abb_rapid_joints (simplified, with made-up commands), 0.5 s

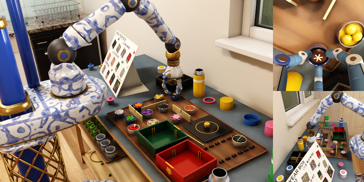R joints 7 55 8 89 -13 37 -81, 577 -14 49, 0 -1 -100, 2 100 -1, 35, tips 0 -24 147, 22 13 147, -23 14 147. Torso joints 555. Base. Camera -178 -1157 725, 39 81 -43, 88 -46 -8
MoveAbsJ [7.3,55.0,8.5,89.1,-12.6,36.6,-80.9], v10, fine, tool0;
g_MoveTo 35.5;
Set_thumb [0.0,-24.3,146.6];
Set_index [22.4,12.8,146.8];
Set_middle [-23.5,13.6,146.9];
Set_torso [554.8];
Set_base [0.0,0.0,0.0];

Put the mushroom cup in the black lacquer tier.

MoveAbsJ [7.7,51.7,9.1,89.8,-12.2,39.4,-81.1], v60, fine, tool0;
g_MoveTo 20.5;
Set_thumb [0.0,-14.6,142.5];
Set_index [8.6,5.5,140.7];
Set_middle [-8.4,4.6,140.9];
